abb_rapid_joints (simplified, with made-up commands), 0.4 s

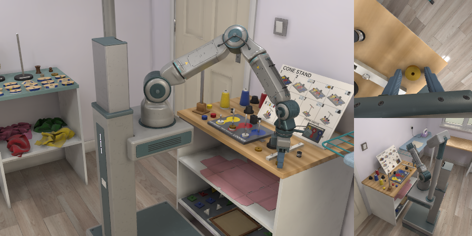R joints 28 54 -39 97 44 47 -42, 370 -441 773, 0 1 -100, -71 -70 0, 46. Torso joints 466. Base. Camera -706 -1329 1524, 50 77 -39, 84 -54 1
MoveAbsJ [27.8,53.7,-39.3,96.8,44.5,46.8,-42.3], v10, fine, tool0;
g_MoveTo 46.0;
Set_torso [466.4];
Set_base [0.0,0.0,0.0];

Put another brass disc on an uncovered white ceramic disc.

MoveAbsJ [27.5,53.1,-39.6,96.9,44.1,47.3,-42.0], v10, fine, tool0;
g_MoveTo 0.1;
